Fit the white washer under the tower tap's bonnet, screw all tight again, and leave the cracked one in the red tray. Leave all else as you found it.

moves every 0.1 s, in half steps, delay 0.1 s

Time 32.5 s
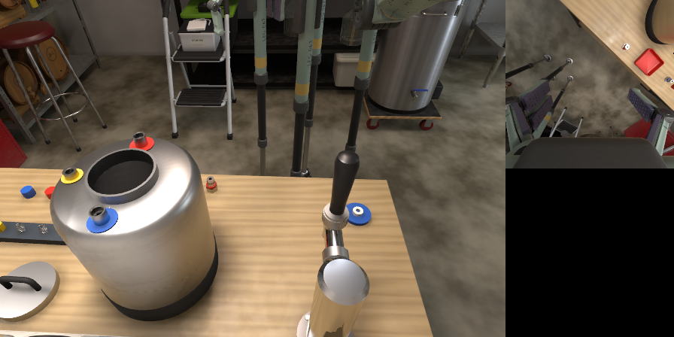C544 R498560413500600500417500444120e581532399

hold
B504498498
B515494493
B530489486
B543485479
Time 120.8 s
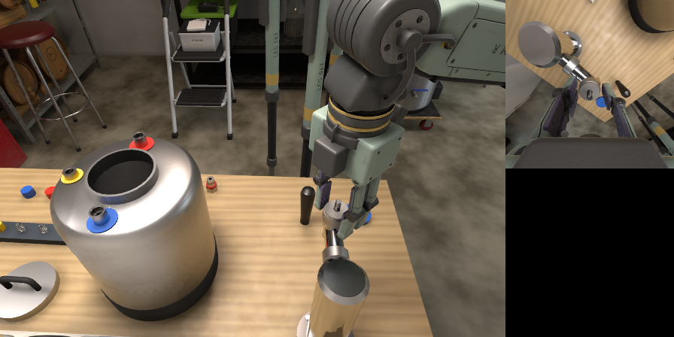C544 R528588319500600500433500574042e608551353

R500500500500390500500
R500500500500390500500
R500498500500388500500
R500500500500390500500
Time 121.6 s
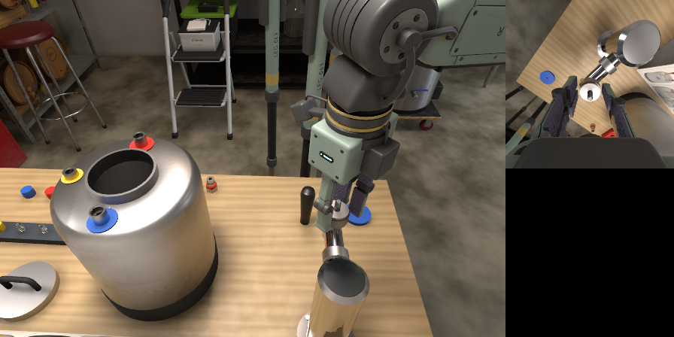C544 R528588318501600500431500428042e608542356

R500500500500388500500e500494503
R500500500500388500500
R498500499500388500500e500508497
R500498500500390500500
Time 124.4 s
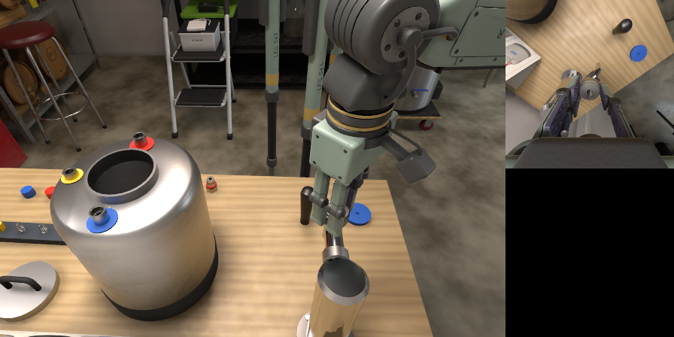C544 R528587318500600500579500561033e609545355

R499500502500610500490
R499500502500610500500e500508497
R499500502501610498500e499496502
R500500503501610498500
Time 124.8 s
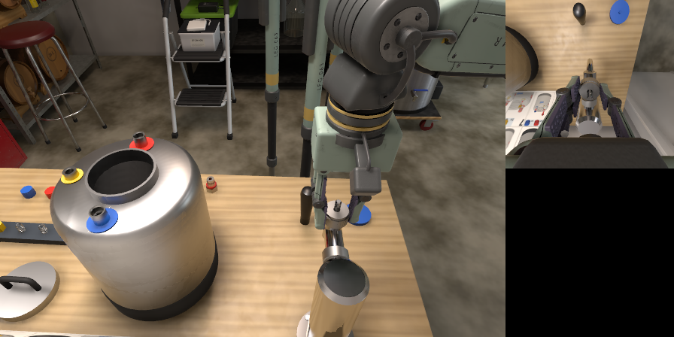C544 R528587318500600499599500483033e608548354

R500500503501612498500
R500500503501610498500e499494502
R500500503501610498500
R502500501500612500500e498500499
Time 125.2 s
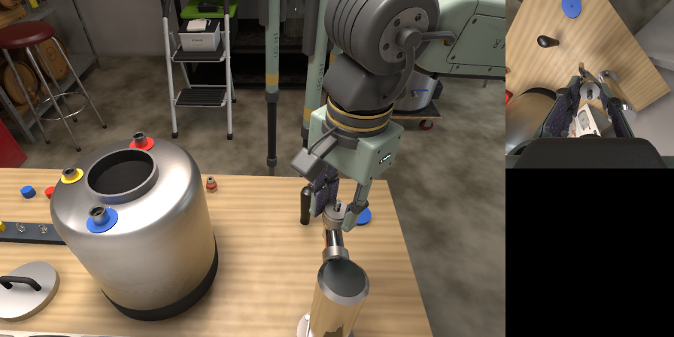C544 R528587318500600500555500416033e608548354

R502500501501610498500e500492503
R502500501501610498500
R502500501500610500500
R502500501500608500500e499492502
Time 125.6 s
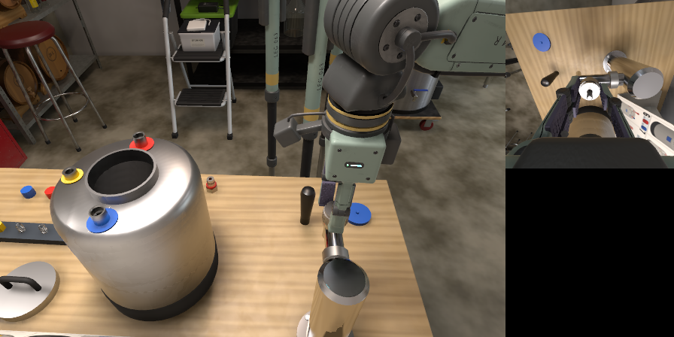C544 R528587318500600500475500403033e608548354

R500500500500610500500
R500500500500610500500
R500500500500610500500e500500500
R500500500500610500500e502488504
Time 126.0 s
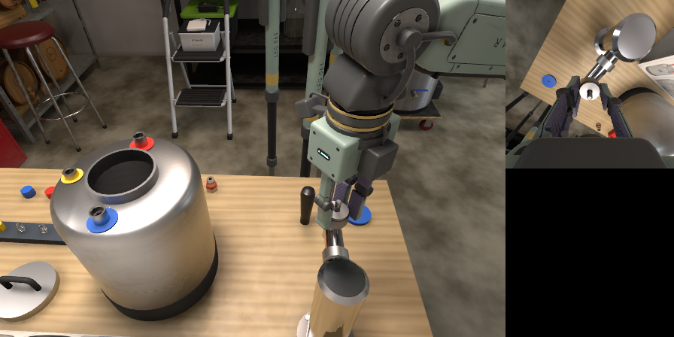C544 R528587319500600500412500452033e608549354

R500500500500608500500
R500500500500612500500
R500500500500610500500e499496502
R500500500500610500500
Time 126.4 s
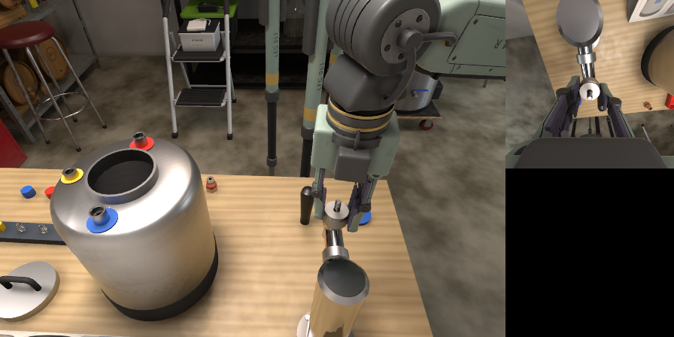C544 R528588319500600500405500532033e608550353

R500500500500604500500
R500500500500564500500
R500500500500524500500
hold
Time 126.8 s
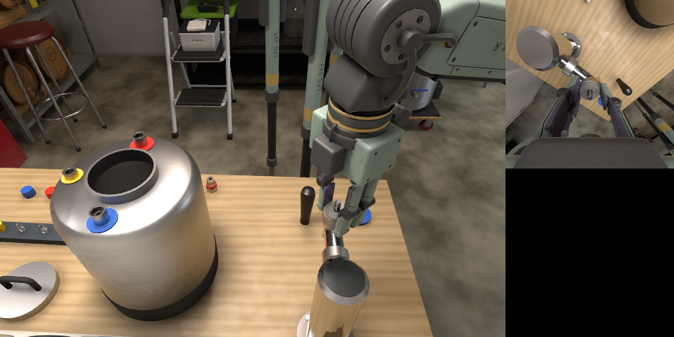C544 R528588318500600500446500584033e608550353

hold
R500500500500494500510e500490503
R500500500500482500509
R500500500500446500500
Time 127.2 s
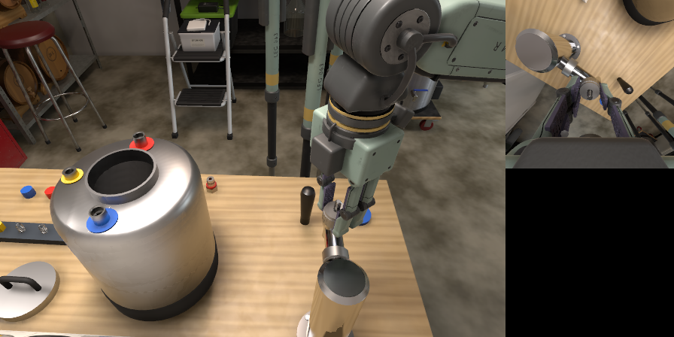C544 R528588318500600500447500584034e608550353

R498500499500410500500
R500500500500394500500
R500500500500388500500
R500500500500386500500
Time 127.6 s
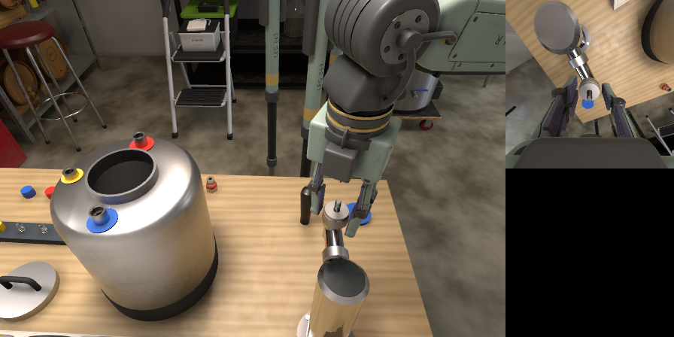C544 R528588318500600500410500543042e608546355

R500500500500388500500
R500500500500388500500
R500500500500388500500
R500498500500388500500e500492503
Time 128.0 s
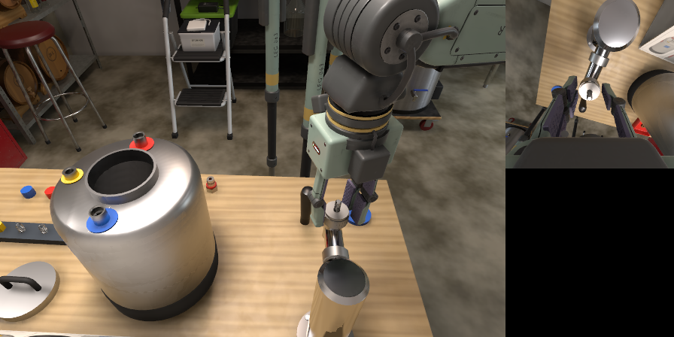C544 R528588319500600500407500462042e609541357

R500498500500388500500
R500500500500388500500e500494503
R500500500500388500500e501504498
R500500500500390500500
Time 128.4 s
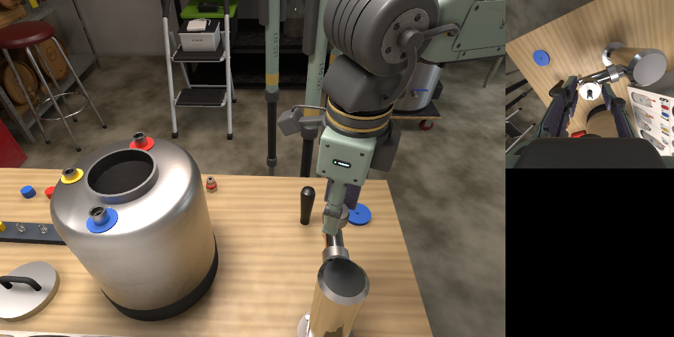C544 R528587319500600500467500406042e608538358

R500502500500386500500e500500500
R500500500498388499500e503506500
R500500500500390500500
R500500500500388500500e503504500
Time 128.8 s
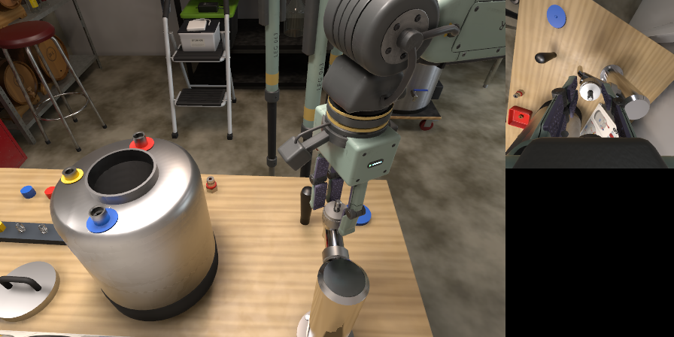C544 R528588319500600500546500411042e609539357

R500498500500388500500
R500500500500388500500e500506497
R500500500500388500500e501504498
R500502500500388500500e502498501
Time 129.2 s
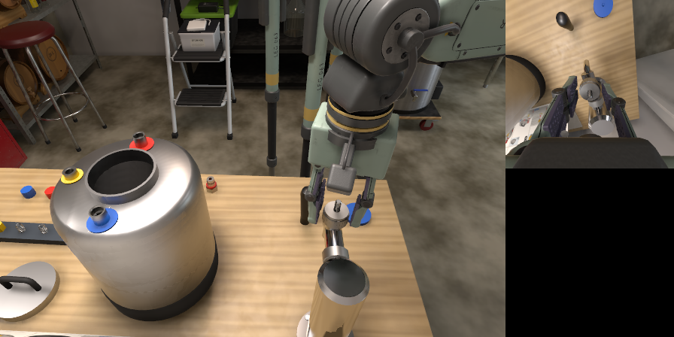C544 R528587319500600500596500473042e609539358

R500500500500390500500e500500500
R500498500500386500500
R500500500500386500500e500506497
R500500500500386500500e500504497
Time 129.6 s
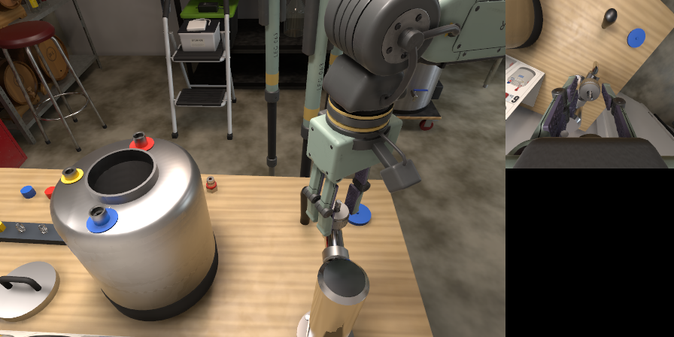C544 R528588319500600500585500553042e609538358

R500502500500390500500
R500500500500390500500
R500498500500394500483
R500500500500426500500
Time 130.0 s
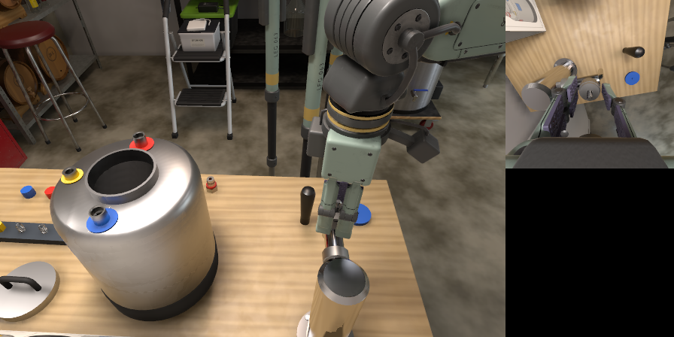C544 R528588319500600500519500598042e609536359

R500500500500468500500
R500500500500504500500
R500500500500534500500e502518491
R500500500500568500500
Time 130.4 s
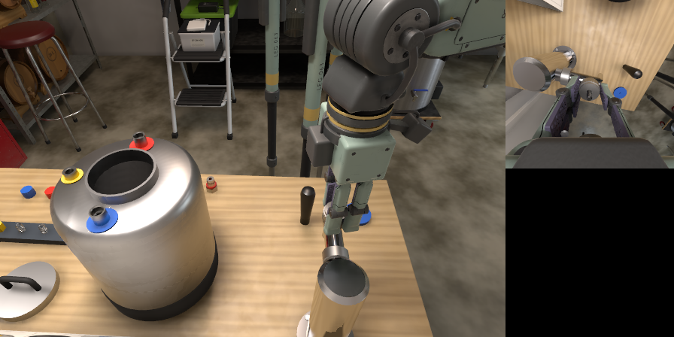C544 R528588319500600500488500599033e608533360

R500500500500596500500
R500500500500608500500
R500500500500610500500
R500500500500608500500
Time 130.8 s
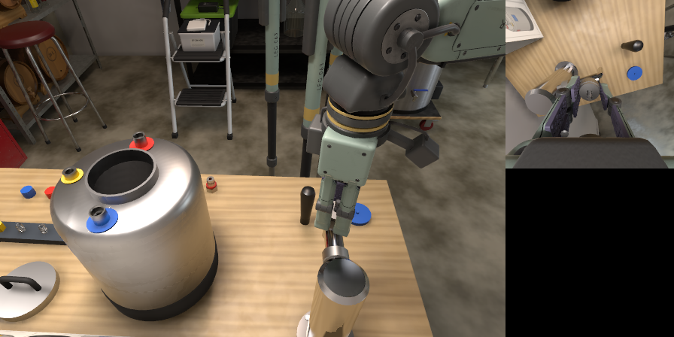C544 R528588319500600500549500587033e609539358

R500500500500612500500
R500500500500610500500
R500500500500610500500
R500500500500612500500e496526489
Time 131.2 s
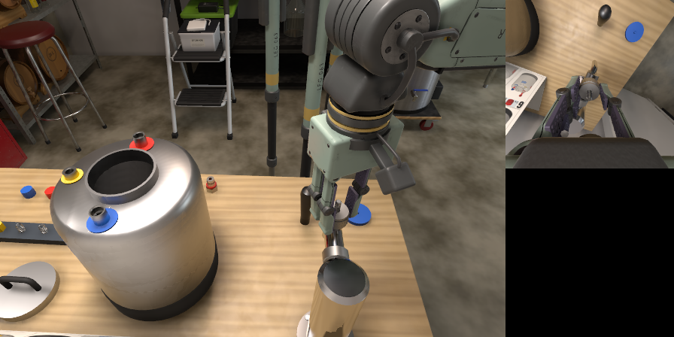C544 R528588318500600500597500525033e609544355

R499500502500608500500
R499500502500610500500e498508496
R499500502500610500500e497496500
R499500502500610500500
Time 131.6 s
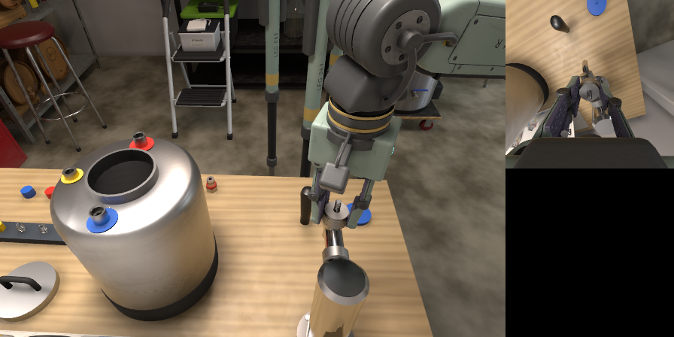C544 R528588318500600500584500445033e609548354

R499500502500612500500
R499500502500612500500e499492502
R499500502500614500500
R499500502500612500500
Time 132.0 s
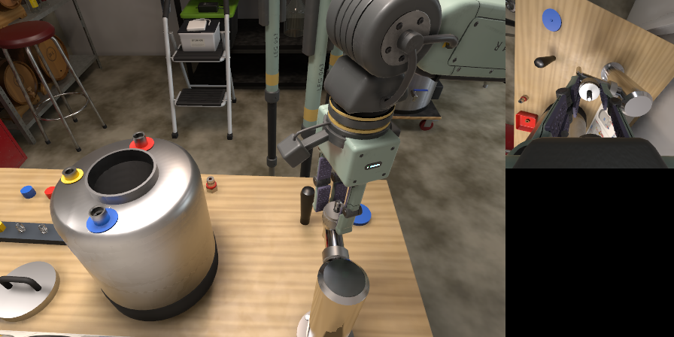C544 R528588318500600500517500402033e609549354

R499500502500612500500e499494502
R500500503500612500500
R500500503498610499500
R500500503500612500500e500498500
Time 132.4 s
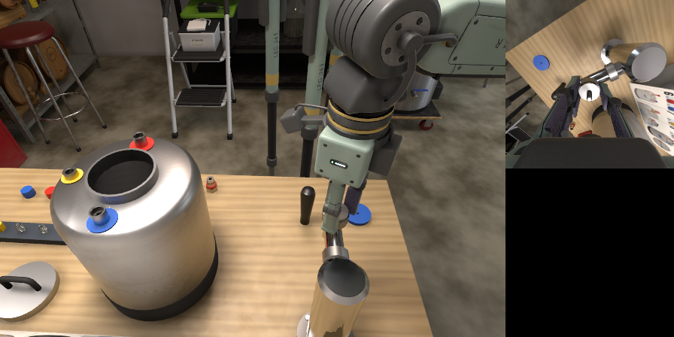C544 R528588318500600500440500420033e608548354

R500500503500612500500e502488504
R500500503500612500500
R502500501500612500500e498508496
R502500501501612498500e499494502
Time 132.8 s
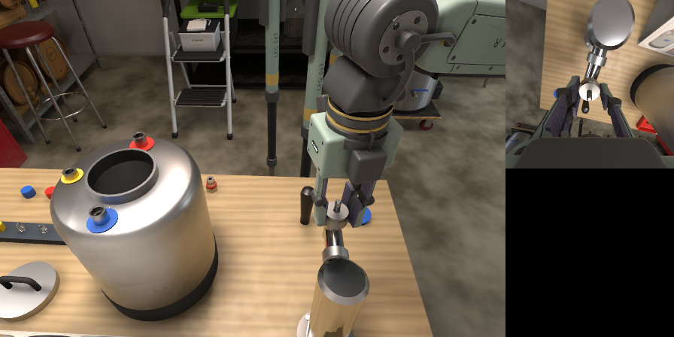C544 R528588318500600500401500490033e608549354

R502500501501610498500
R502500501500610500500
R502500501500602500500
R500500500500566500500
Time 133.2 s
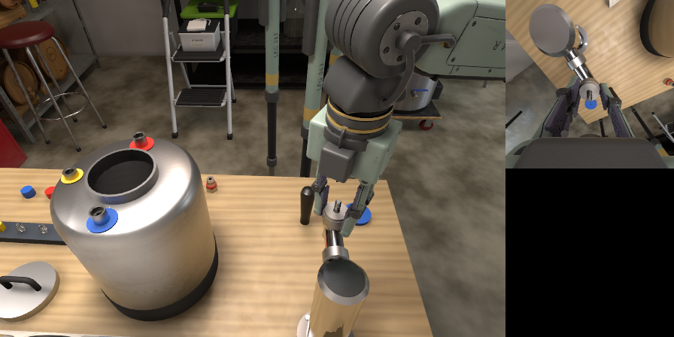C544 R528588318500600500425500566033e608550353

hold
hold
hold
R500500500500494500510
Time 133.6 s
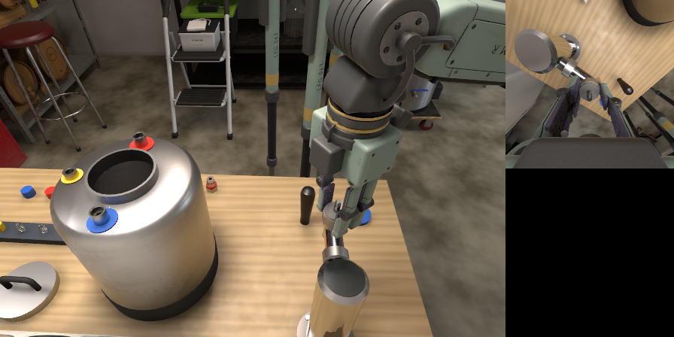C544 R528588319500600500447500585033e608552353

R500500500500482500509
R500500500500450500500
R500500500500416500500
R500500500500400500500
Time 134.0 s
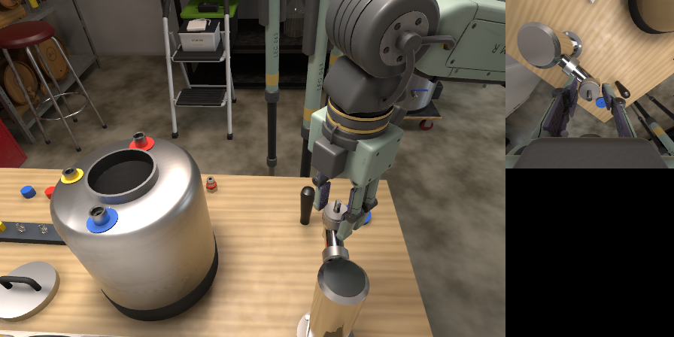C544 R528588318500600500433500574042e608551353

R500500500500396500500
R500498500500398500500
R500500500500396500500
R500500500500396500500e502470511
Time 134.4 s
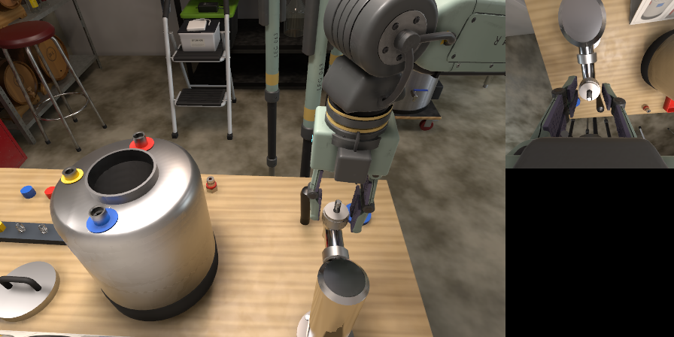C544 R528588319500600500400500509042e609546355

R501500498500396500500
R500498500500398500500
R500500500502398501500
R502500501500396500500e503498502
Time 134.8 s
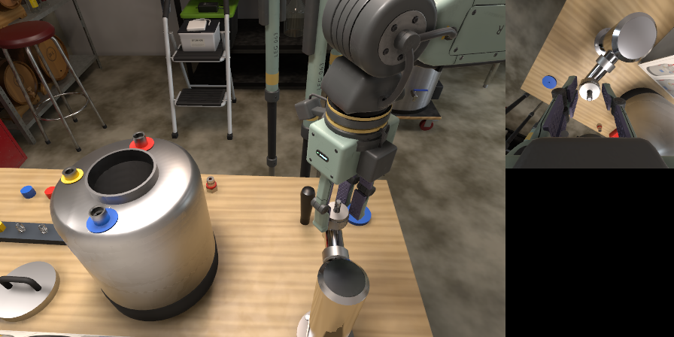C544 R528588319501600500422500437042e608540357

R500500500499404502483
R500500500499432502500
R500500500500468500500
R500500500500504500500
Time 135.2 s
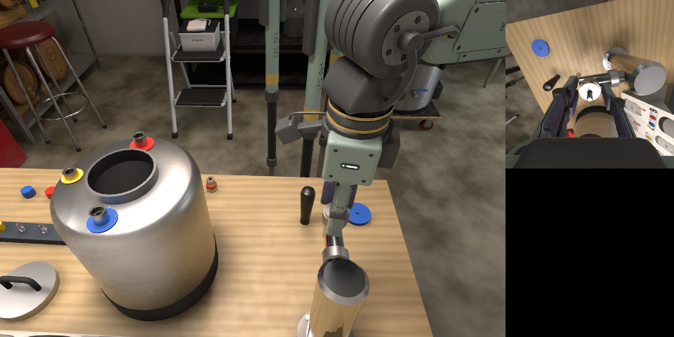C544 R528588318500600500478500402038e609539358

R499500502500532500500
R499500502500564500500
R499500502501590498500
R499500502501600498500
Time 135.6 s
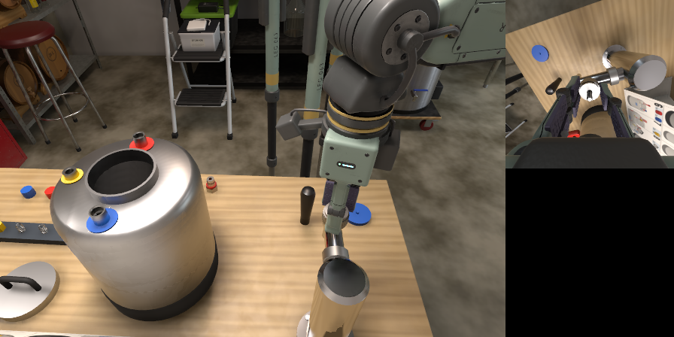C544 R528588318500600500458500409033e609540357

R500500500500604500500
R502500501502604501500
R500500500500602500500
R500500500500602500500
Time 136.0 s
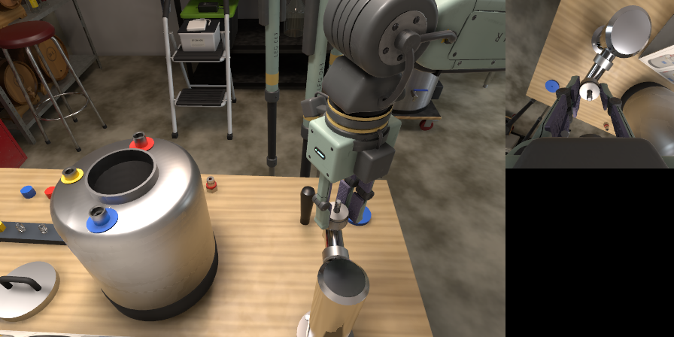C544 R528588318500600500407500463033e609546355

R500500500500602500500
R500500497500602500500e500500500
R500500500500604500500
R502500501498604499500e498502499
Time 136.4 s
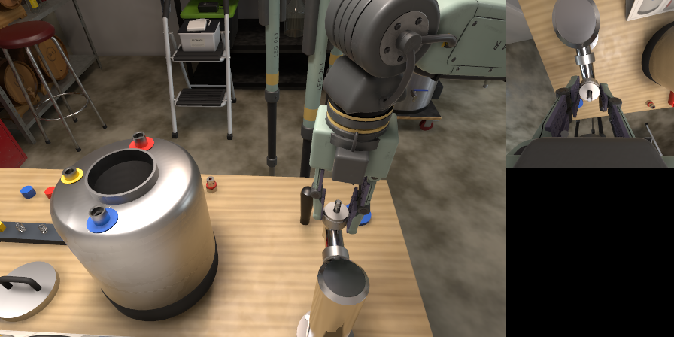C544 R528588318500600500406500535034e608549354

R500500500500596500500
R498500499500562500500
R500500500500526500500
hold
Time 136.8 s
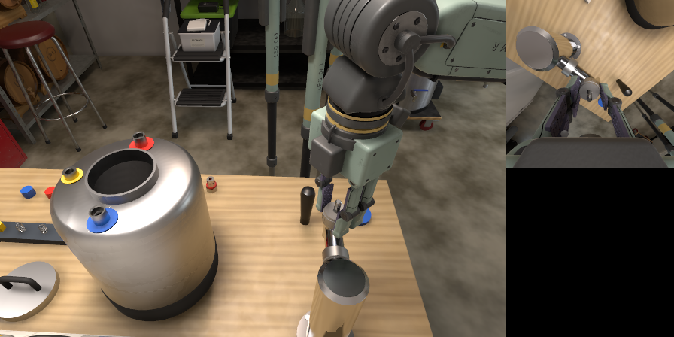C544 R528588318500600500446500584033e608550353

hold
R500500500500500500510
hold
hold
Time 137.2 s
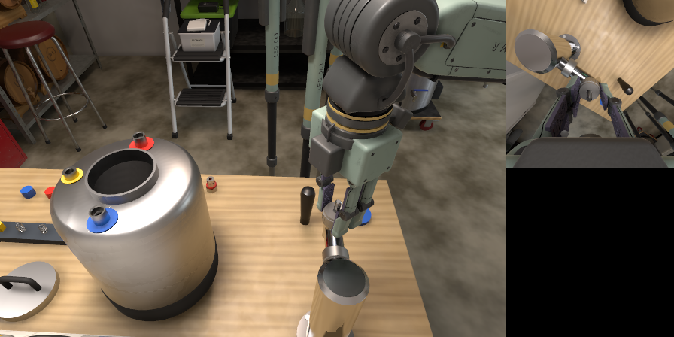C544 R528588319500600500447500585034e608550353

hold
R500498500500498500513
R500482500500486500500
R500462500500470500500
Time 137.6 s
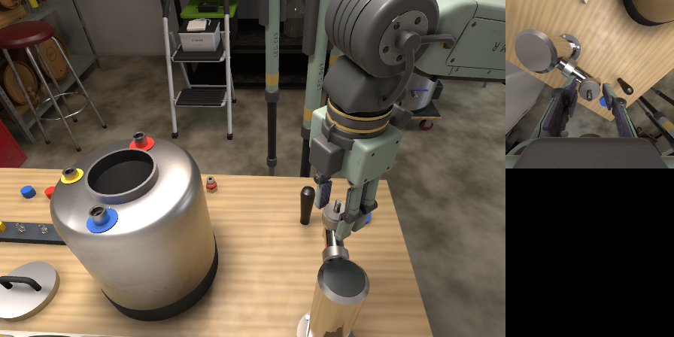C544 R528588318500600500447500585046e608550353

R500440503500452500500
R498432509500440500500
R496452529500436500500
R494486555500434500500
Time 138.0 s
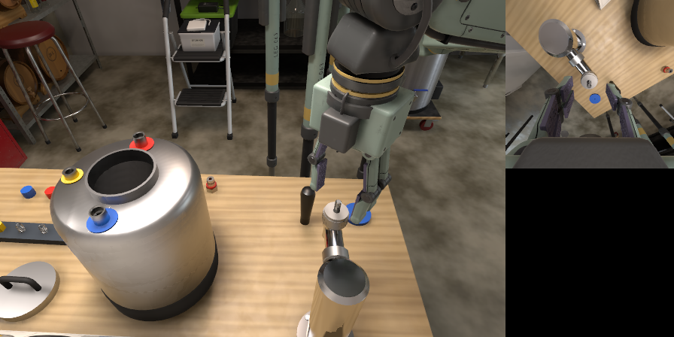C544 R528577319500600500423500563056e606543355

R493522580500422500500
R492546596500408500500
R491564600502402501500e529476521
R490574594502400501500e521480518
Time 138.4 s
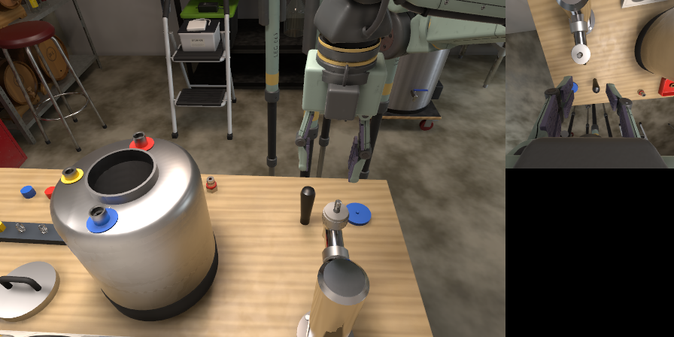C544 R526579335500600499401500511056e611538359

R493582574502406501500e513526492
R494582548502420501500e506560475
R497574525503438502500e504548481
R499558512502456501500e503520492
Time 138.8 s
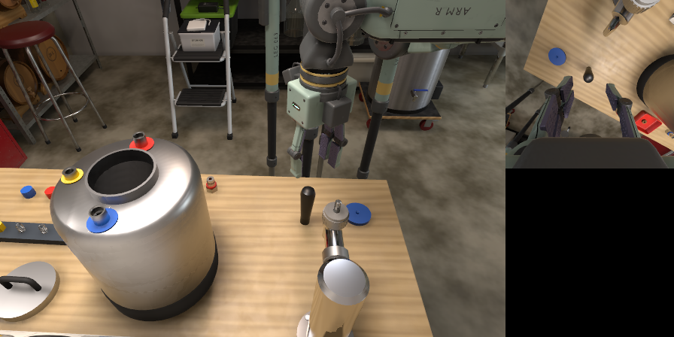C544 R525596351500600499416500446056e614541358

R501540506500474500500
R500526500
R500512500
hold
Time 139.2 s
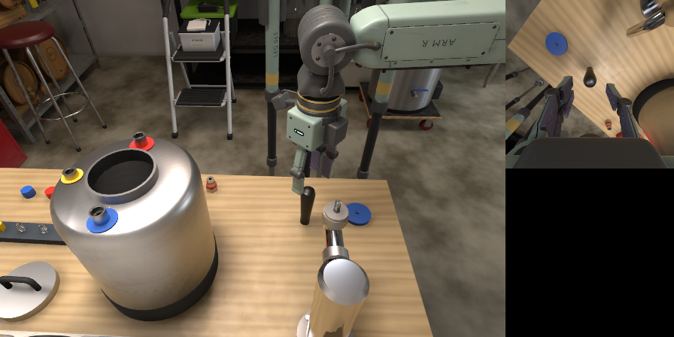C544 R525605352500600500429500429056e615544357

hold
hold
R500514500500500500484
R500528500
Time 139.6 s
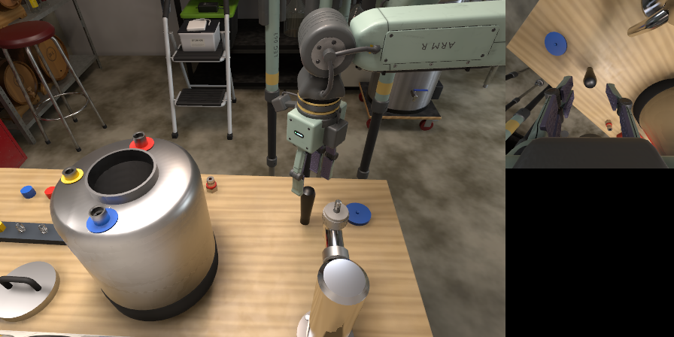C544 R525606352500600500429500430056e615544357

R500542500
R500548500
R500546500
R500536500
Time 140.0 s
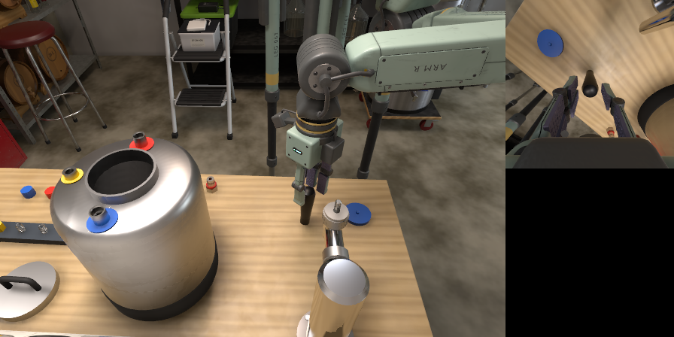C544 R525615352500600500429500430040e615548356

R500526500
R500516500502500501478
R500506500500494500500
R501502498500490500500
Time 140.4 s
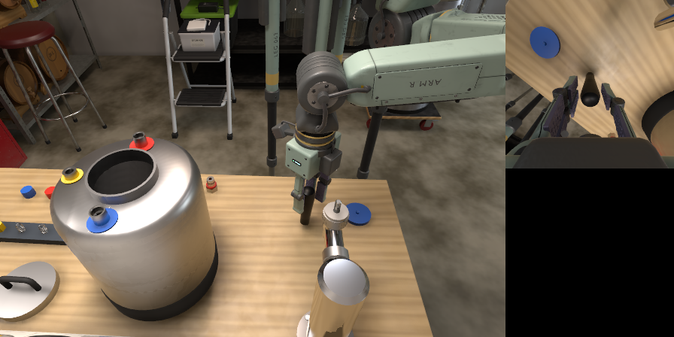C544 R525620352500600500429500429039e615551355

R500500500500492500500
hold
hold
hold
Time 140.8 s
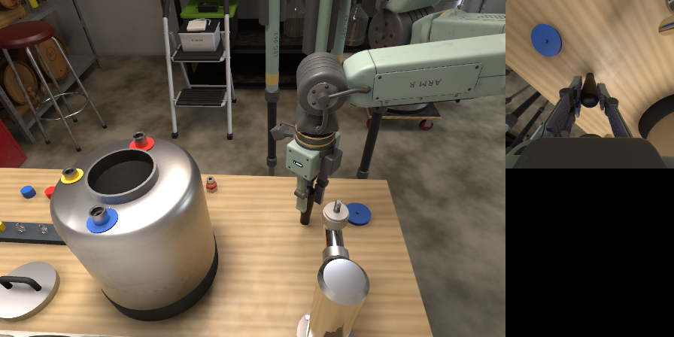C544 R525620352500600500433500426025e615551355

R500500500500500500492
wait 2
R500482500500476500500
R500464500500448500500
R500446500500422500500e503474510
R500434500500402500500e501478508
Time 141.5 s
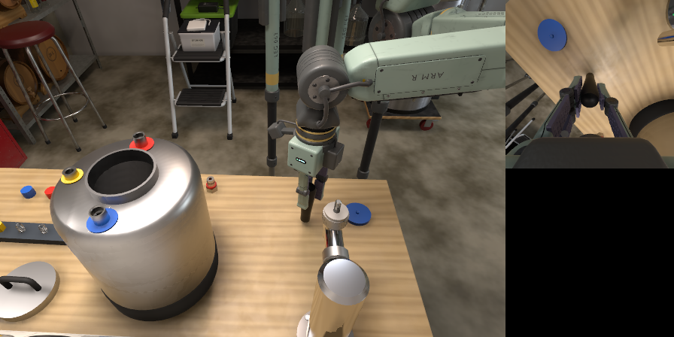C544 R525617352500600500447500415025e615548356

R500428500500394500500e499490504
R500430500500394500500e496486505
R500428500501392498500e495484504
R500428497501394498500e494472508
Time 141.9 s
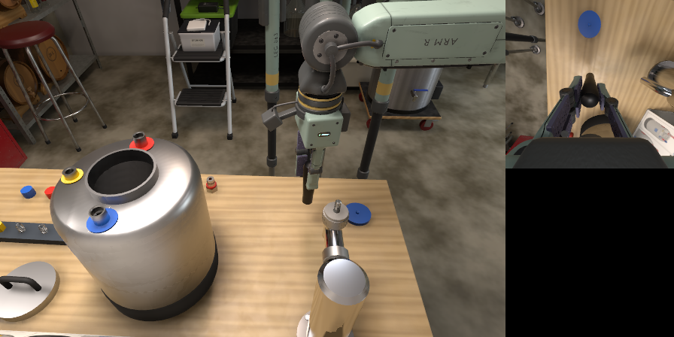C544 R525602352500600500520500402025e615544358

R499430494500392500500e493474510
R501432488500394500500e493470512
R501432481500392500500e491474508
R503434472500390500500e489480504
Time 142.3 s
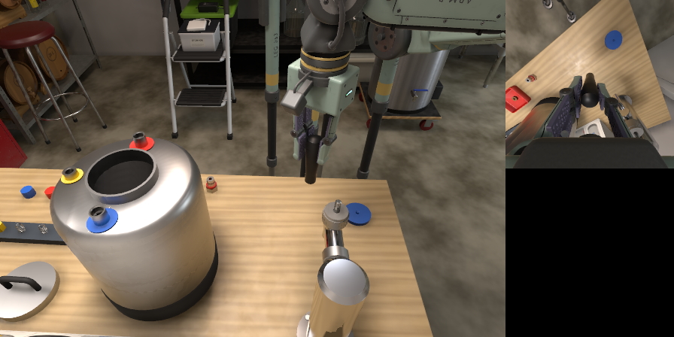C544 R525587351500600500584500445025e614538360

R503442465500394500500e488480506
R504446458501394498500e486470512
R505448449500390500500e482478507
R506456445498394499500e483484503
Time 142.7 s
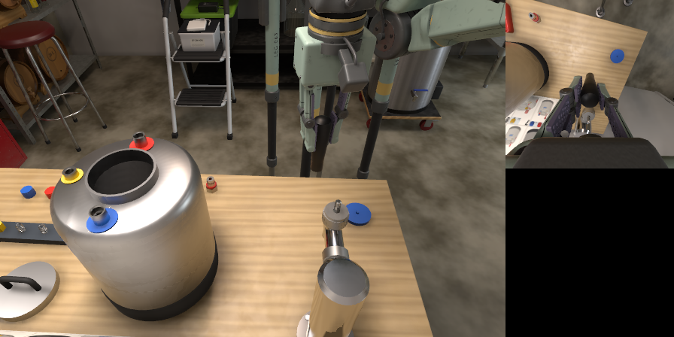C544 R525573343500600501597500523025e611533361

R507464440498394499500e480492497
R505468439498394499500e478484503
R506468438500394500500e477472511
R507468440498400499500e475466514
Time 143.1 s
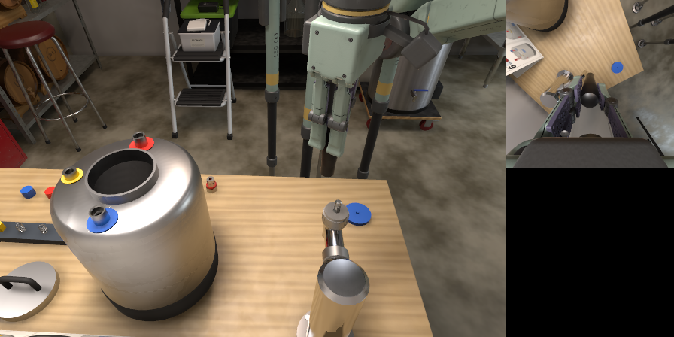C544 R527565331500600501551499586025e607530362

R505482446497414500500
R502500457497434500500
R503512475500464500500
R502514491500488500500
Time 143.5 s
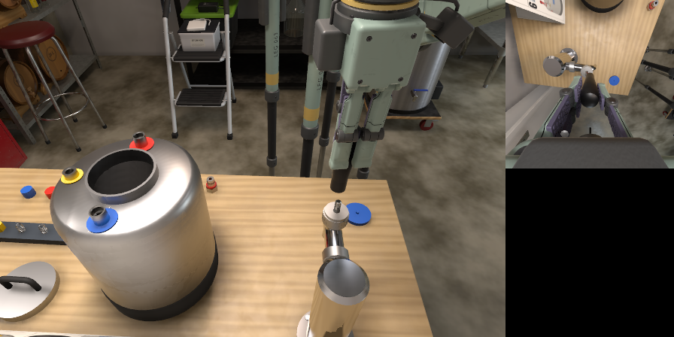C544 R528561319500600500490500600025e602525363

R500510500
hold
R500500500500500500500
hold
